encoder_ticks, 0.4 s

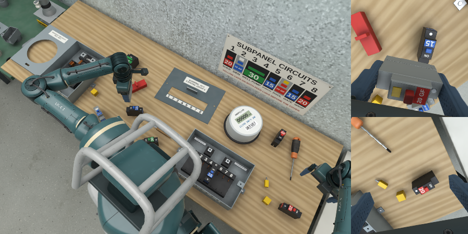R joints 119 48 -125 79 -69 82 26, 529 -345 1023, 0 0 -100, -3 -100 0, 110. L joints 86 108 -83 131 93 -92 -22, 257 435 977, 0 1 -100, -70 -71 -1, 75. Torso joints 392. Base. Camera 26 -137 1977, 28 31 -91, 76 -65 1
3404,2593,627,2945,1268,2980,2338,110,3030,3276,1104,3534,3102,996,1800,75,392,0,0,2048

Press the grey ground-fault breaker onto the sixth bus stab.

3404,2594,626,2946,1267,2980,2338,110,3004,3028,1143,3598,3108,981,2034,65,392,0,0,2048
